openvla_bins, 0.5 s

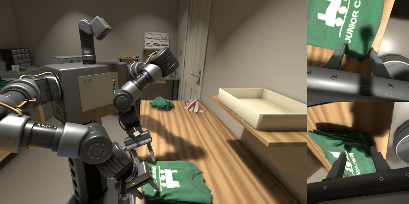R -18 305 575, 45 71 54, -87 49 9, 54. L -31 253 722, 35 94 3, -94 35 4, 55. Base. Camera 566, 2 -94 -34

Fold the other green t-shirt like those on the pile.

140 88 115 116 124 157 175 140 89 115 134 118 147 171 128 128 128
